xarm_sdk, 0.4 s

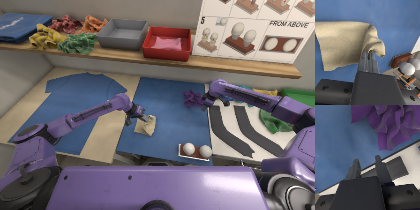R 501 -326 68, 0 0 -100, 86 -52 0, 34. L 402 73 80, -10 -55 -83, -16 -81 56, 3. Base. Head 0 57. Camera 120 0 695, 54 0 -84, 0 -100 0
right.set_servo_cartesian([501.0, -326.4, 68.2, -179.9, 0.2, 58.8])
right.set_gripper_position(308)
left.set_servo_cartesian([401.8, 72.8, 79.6, 146.2, -0.3, -11.0])
left.set_gripper_position(23)
base.move(0.0, 0.0, 0.0)
head.move(0.0, 57.4)

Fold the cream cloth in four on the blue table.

right.set_servo_cartesian([501.1, -326.4, 67.9, -179.9, 0.3, 58.8])
left.set_servo_cartesian([407.3, 99.2, 62.9, 137.3, -0.3, -11.0])
left.set_gripper_position(39)
head.move(0.1, 57.4)
